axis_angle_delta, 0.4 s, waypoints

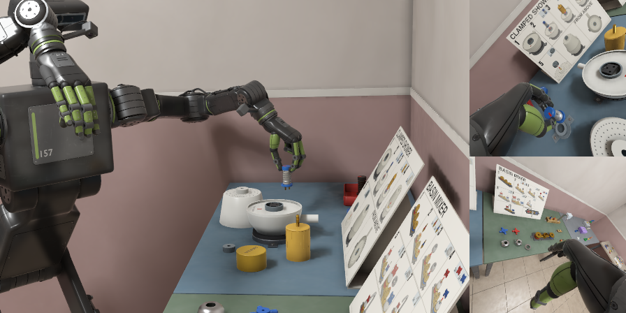R 519 -158 376, 0 0 -100, 100 0 0, 96, tips 15 -12 123, 21 106 124, 4 106 125, -13 107 122, -28 104 102. L 325 545 141, 0 0 -100, -90 -43 0, 18, tips 15 -31 124, 24 -64 125, 6 -63 125, -10 -42 56, -22 -41 51. Base. Camera 1690 -722 586, -76 61 -22, 63 78 -4

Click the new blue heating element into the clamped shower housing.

right position: 0.1 0.0 -0.1; rotation: 0.95 0.25 -0.19 0.1
left position: 6.4 -8.7 3.1; rotation: -0.11 0.08 0.99 0.5; gripper: 0.3; thumb: 0.1 -2.1 -0.7; index: -0.2 1.0 -0.3; middle: 0.0 1.1 -0.4; ring: -0.1 -0.2 -0.1; little: 0.0 0.0 0.0
base: 0.0 0.0 0.0
